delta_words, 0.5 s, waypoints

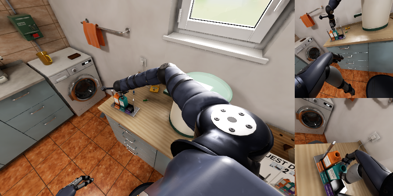R -193 634 603, -1 100 -1, -11 1 99, 19, tips 15 30 124, 24 65 125, 5 64 125, -10 43 56, -22 42 50. L -261 629 18, 33 94 7, -7 10 -99, 96, tips 15 12 123, 21 -106 124, 4 -106 125, -13 -107 122, -28 -104 102. Base. Head -44 47. Camera 777, 0 73 68, 100 0 0

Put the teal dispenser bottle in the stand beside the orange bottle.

R down 1 tipaway 0 open 26t500485500i499514500m500510500r500497508l501497506 L right 0 B500500500
